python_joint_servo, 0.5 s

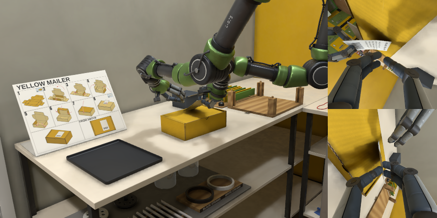R joints -42 0 104 -16 -95 54, 513 -8 942, 82 -23 -52, 51 -11 85, 0, tips 0 -7 143, 12 7 145, -12 7 145. L joints -3 28 63 35 -72 -155, 618 25 935, -35 -73 -59, 87 -2 -49, 4, tips 0 11 146, 12 -10 147, -12 -11 147. Torso joints 703. Base. Camera -402 1020 1306, 72 -63 -28, -67 -74 -5
right.servo_j([-0.734, 0.008, 1.818, -0.283, -1.658, 0.940])
right.gripper.move(0.000)
right.move_thumb(0.000, -0.007, 0.143)
right.move_index(0.012, 0.007, 0.145)
right.move_middle(-0.012, 0.007, 0.145)
left.servo_j([-0.058, 0.490, 1.107, 0.619, -1.261, -2.709])
left.gripper.move(0.004)
left.move_thumb(0.000, 0.011, 0.146)
left.move_index(0.012, -0.010, 0.147)
left.move_middle(-0.012, -0.011, 0.147)
torso.move(0.703)
base.move(0.000, 0.000, 0.000)

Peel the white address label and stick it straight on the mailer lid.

right.servo_j([-0.755, 0.016, 1.762, -0.329, -1.648, 0.953])
right.move_thumb(0.000, -0.001, 0.141)
right.move_index(0.012, 0.002, 0.144)
right.move_middle(-0.012, 0.003, 0.144)
left.servo_j([-0.065, 0.482, 1.116, 0.617, -1.257, -2.703])
left.gripper.move(0.000)
left.move_thumb(0.000, -0.010, 0.137)
left.move_index(0.012, 0.007, 0.141)
left.move_middle(-0.012, 0.007, 0.141)
